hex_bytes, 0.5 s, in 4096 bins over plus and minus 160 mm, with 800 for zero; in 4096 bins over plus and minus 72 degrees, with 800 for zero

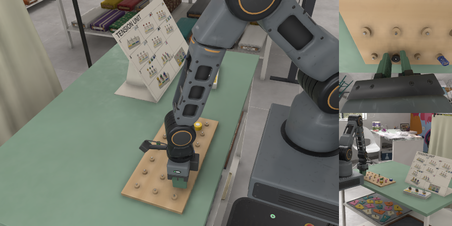R 3 667 528, 0 100 -1, 19 1 98, 24. Base. Camera 701, -3 63 77, 100 4 0

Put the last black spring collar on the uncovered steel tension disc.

7FE849724800800800DDB800800800
